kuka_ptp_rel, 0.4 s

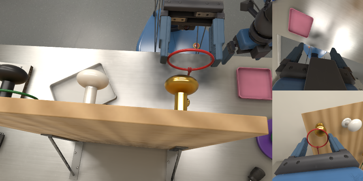R joints -11 7 121 -35 -43 -154, 646 -194 471, 98 -21 0, -21 -98 1, 71. L joints -21 22 86 0 -108 21, 531 40 181, 0 0 -100, 0 -100 0, 94. Torso joints 801. Camera 794 -278 769, -32 -3 -95, 11 99 -7

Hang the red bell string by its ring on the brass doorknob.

R: PTP_REL {A1 0.04, A2 0.27, A3 -0.10, A4 0.05, A5 -0.12, A6 -0.39}
R: GRIP(61.6)
L: PTP_REL {A1 0.01, A2 0.03, A3 -0.06, A4 0.00, A5 0.02, A6 0.00}
